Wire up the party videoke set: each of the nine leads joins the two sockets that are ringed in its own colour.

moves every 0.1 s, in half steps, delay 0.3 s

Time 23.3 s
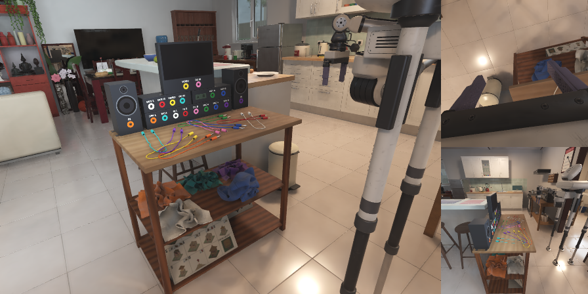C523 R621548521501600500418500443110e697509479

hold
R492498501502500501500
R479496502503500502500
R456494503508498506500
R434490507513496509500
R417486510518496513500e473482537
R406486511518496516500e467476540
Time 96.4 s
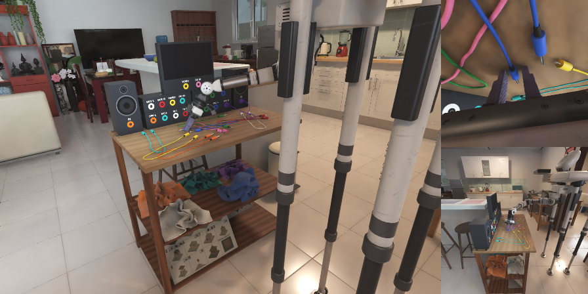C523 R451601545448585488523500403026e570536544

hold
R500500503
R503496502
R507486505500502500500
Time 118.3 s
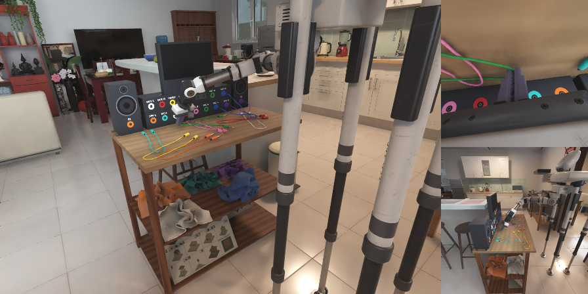C523 R440598560464586537428500430003e548524546

R528402464481500482500e505434496
R530394462478502479500e497434493
R530392462476502478500e496444492
R527388463478502479500e490446490
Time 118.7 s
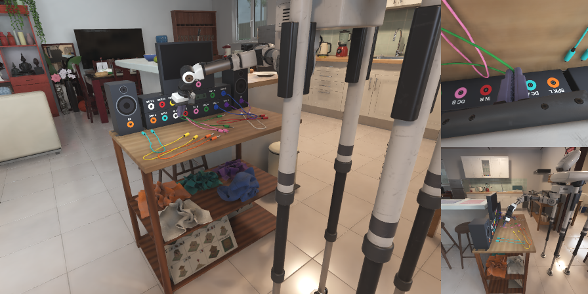C523 R444583555471591529429500430003e550515546

R524388466481508482500e489444487
R519386470483514486500e486442485
R515386476487520488500e486442482
R510388483490526493500e487442481
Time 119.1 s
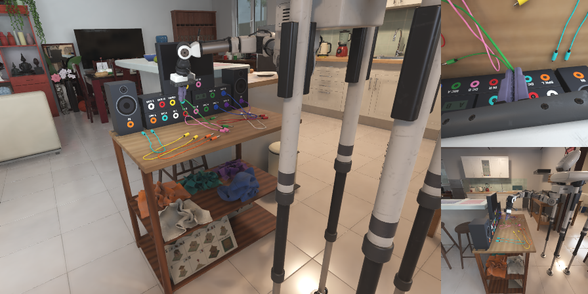C523 R451562547485598515428500431003e550503545

R507390487495534497500e486442478
R503388492497538498500e486442475
R500388493498540499500e481440472
R498390496500542500500e480442469
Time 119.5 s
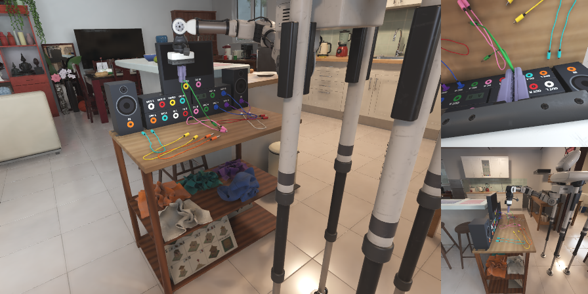C523 R454539542494600508420500440003e547491541

R498398496500540500500e478454472
R501406496500536500500e474474481
R500422497500528500500
R500440497500522500500
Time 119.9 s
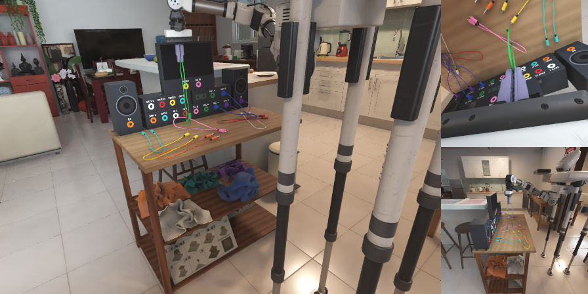C523 R454517541497600508406500465003e544479536

R498458499500516500500
R500472500500512500500
hold
hold
